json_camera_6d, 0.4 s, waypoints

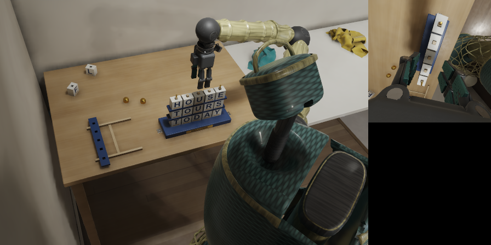R 67 -175 1390, -7 66 74, 36 71 -60, 56. Base. Camera 1178, 6 -66 -75
{"arm": {"position": [0.067, -0.175, 1.390], "rotation": [0.932, -0.221, 0.288, 0.356, 0.715, -0.602], "gripper": 0.056}, "base": [0.000, 0.000, 0.000]}

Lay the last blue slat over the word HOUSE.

{"arm": {"position": [0.046, -0.199, 1.351], "rotation": [0.993, -0.024, 0.111, 0.092, 0.749, -0.657], "gripper": 0.056}, "base": [0.000, 0.000, 0.000]}
